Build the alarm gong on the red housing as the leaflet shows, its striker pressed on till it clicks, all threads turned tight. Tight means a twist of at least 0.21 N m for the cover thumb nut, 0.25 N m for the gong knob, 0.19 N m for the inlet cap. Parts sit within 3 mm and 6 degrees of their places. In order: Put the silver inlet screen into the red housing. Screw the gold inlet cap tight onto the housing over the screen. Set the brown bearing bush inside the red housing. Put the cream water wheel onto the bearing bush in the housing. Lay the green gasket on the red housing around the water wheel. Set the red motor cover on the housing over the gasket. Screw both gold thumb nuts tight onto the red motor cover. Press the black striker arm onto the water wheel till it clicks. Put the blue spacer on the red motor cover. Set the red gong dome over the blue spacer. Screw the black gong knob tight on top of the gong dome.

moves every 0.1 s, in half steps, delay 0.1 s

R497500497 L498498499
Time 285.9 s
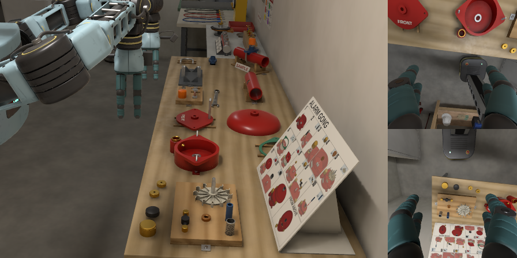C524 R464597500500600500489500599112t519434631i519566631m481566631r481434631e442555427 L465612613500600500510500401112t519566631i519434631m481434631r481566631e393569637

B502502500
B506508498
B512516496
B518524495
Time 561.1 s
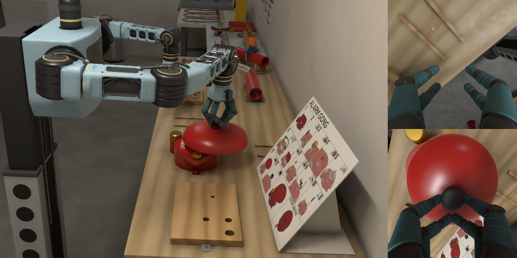C524 R524644584500600500588500547029t519478630i519523631m481505625r481494625e484592518 L479653675500600500429500430044t518530631i519470631m481471631r481530631e406596699

R495496497500528500500i501463481
R499498498500492500500i501463481
Ri501463481
Ri501463481
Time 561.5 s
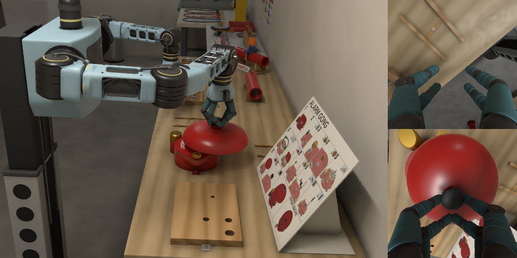C524 R523644584500600499592500540029t518478630i519523631m481505625r481494625e484592517 L479653675500600500429500430044t518530631i519470631m481471631r481530631e406596699

Ri501463481
Ri501463481
R498498499500504500500i502463481
R495496497500516500500i502463481
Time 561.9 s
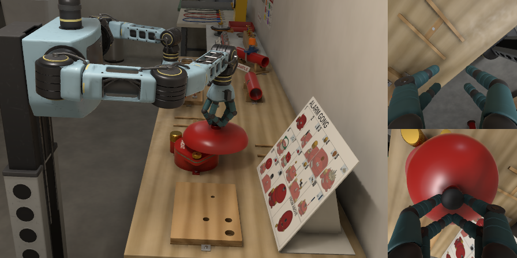C524 R524644584500600499590500544029t519478630i519523631m481505625r481494625e484592518 L479653675500600500429500430044t518530631i519470631m481471631r481530631e406596699

R495496497501526502500i502463481
R493496498502534501500i502463481
R493496498502538499500t500524491i502463481
R493496496502540499500i502463481
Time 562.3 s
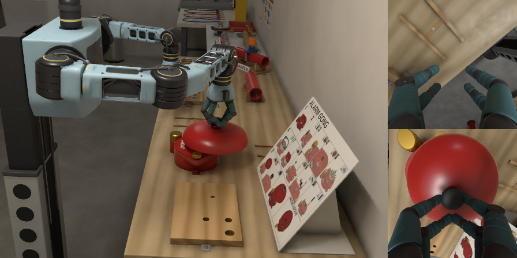C524 R523644584500600500595500532029t518477630i519523631m481505625r481494625e484593517 L479653675500600500429500430044t518530631i519470631m481471631r481530631e406596699

R493496498500534500500i502463481
R495496497500524500500i502463481
Ri502464481
Ri502464481
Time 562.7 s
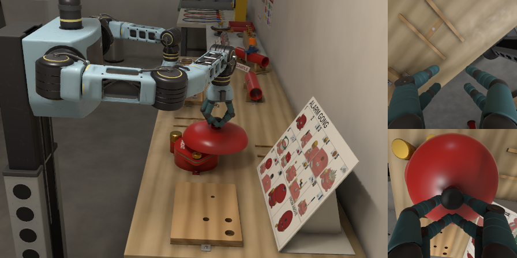C524 R522644583500600499599500516029t517477630i519522631m481505625r481494625e484593517 L479653675500600500429500430044t518530631i519470631m481471631r481530631e406596699

Ri502464481
Ri502464481
Rt501520493i501470486m500487493r500513493
Rt500508498i501488497m500495498r500505498
Rt500499500i500501500m500501500r500499500
Rt500497500i500503500m500503500r500497500
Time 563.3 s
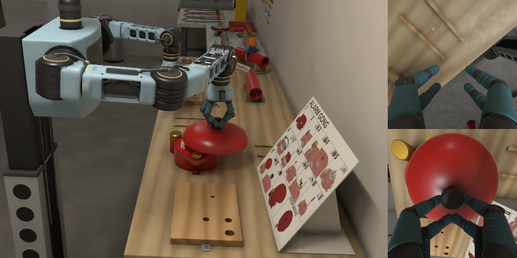C524 R522644583500600499599500515030t517477631i519523631m481505626r481494625e484593517 L479653675500600500429500430044t518530631i519470631m481471631r481530631e406596699

Rt500496500i500505500m500504500r500496500
Rt501491500i500509499m500517503r500484503
Rt501491500i500507500m500519505r500481505
Rt501496500i500503499m500518504r500483504
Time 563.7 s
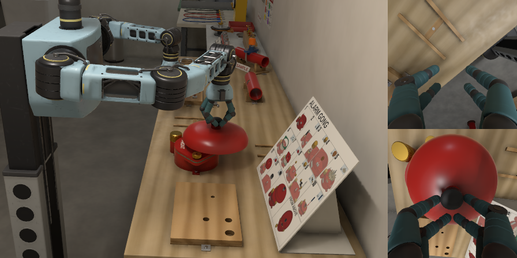C524 R522644584500600500599500514041t517471631i519528632m481511626r481488626e484593517 L479653675500600500429500430044t518530631i519470631m481471631r481530631e406596699

Rt501501500r500489503
Ri500499500m500506501r500494501
R497498497t500502500m500504501r500496501
R497492497
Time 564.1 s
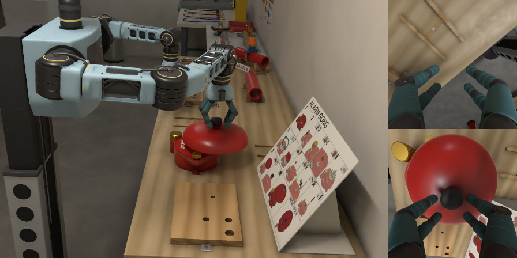C524 R522644583500600500599500514047t519468631i519531631m481528630r481471631e484593517 L479653675500600500429500430044t518530631i519470631m481471631r481530631e406596699

R497484497t500501500
R498474499
R495468497
R483460486e502478487
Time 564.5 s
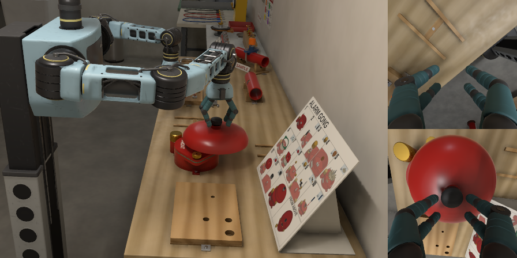C524 R522642583500600500599500514046t518469631i519531631m481531631r481469631e485592517 L479653675500600500429500430044t518530631i519470631m481471631r481530631e406596699

R469456472
R441460449
R415466427
R398472412
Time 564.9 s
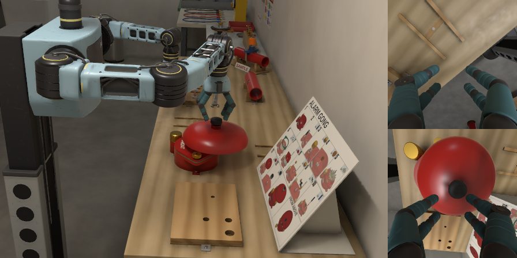C524 R518636580501600500599499514046t518469631i519531631m481531631r481469631e485590511 L479653675500600500429499430044t518530631i519470631m481471631r481530631e406596699

R390474406
R390476406e473500395
R394478411e469496403 Le504498501
R408482423
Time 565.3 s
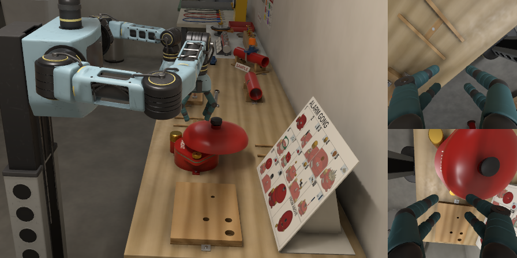C524 R502631567502600501599498514046t518469631i519531631m481531631r481469631e482590494 L479653675500600500429499430044t518530631i519470631m481471631r481530631e406596699

R427488438
R454492459
hold
hold
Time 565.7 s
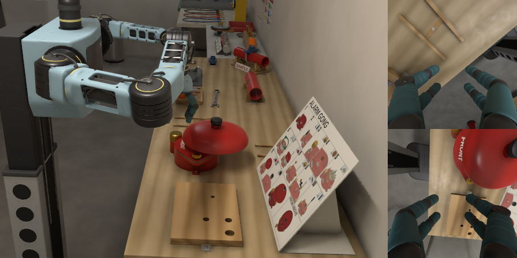C524 R490629556501600500599499514046t518469631i519531631m481531631r481469631e477589482 L479653675500600500429499430044t518530631i519470631m481471631r481530631e406596699

hold
hold
hold
hold
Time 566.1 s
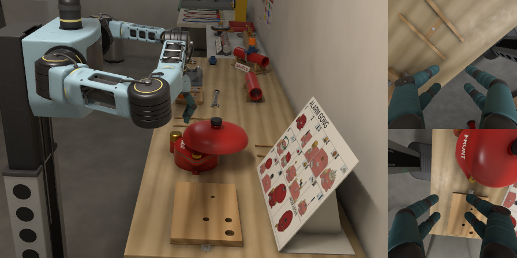C524 R489629555500600500599500514046t518469631i519531631m481531631r481469631e477590481 L479653675500600500429499430044t518530631i519470631m481471631r481530631e406596699

hold
R498498499
hold
hold
